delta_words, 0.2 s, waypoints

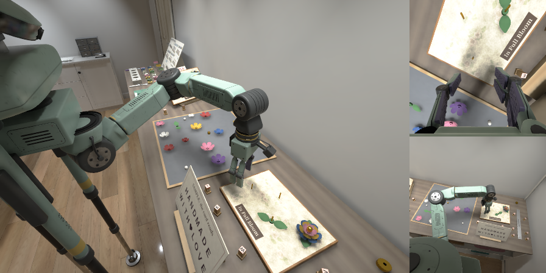R 107 461 431, 1 100 -1, -63 0 -78, 69. Base. Camera 1406, -2 58 81, 100 4 0

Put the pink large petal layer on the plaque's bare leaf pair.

R left 27 down 1 away 52 cw 3 tipleft 1 B500500500
